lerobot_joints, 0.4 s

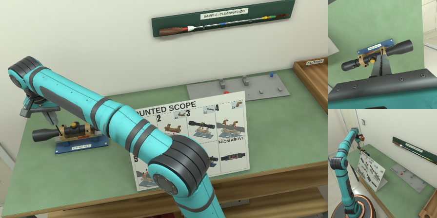R joints -47 16 72 0 92 54, 576 552 1037, 0 0 -100, 12 99 0, 4. Base. Camera -147 204 1757, 70 -6 -72, -15 -99 -7
{"j1.pos": -47.0, "j2.pos": 15.7, "j3.pos": 72.2, "j4.pos": -0.1, "j5.pos": 91.9, "j6.pos": 54.0, "grip.pos": 3, "forward.pos": 0.0, "left.pos": 0.0, "turn_left.pos": 0.0}

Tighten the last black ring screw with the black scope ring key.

{"j1.pos": -46.9, "j2.pos": 15.6, "j3.pos": 72.4, "j4.pos": -0.3, "j5.pos": 91.9, "j6.pos": -7.1, "grip.pos": 4, "forward.pos": 0.0, "left.pos": -0.3, "turn_left.pos": 0.0}
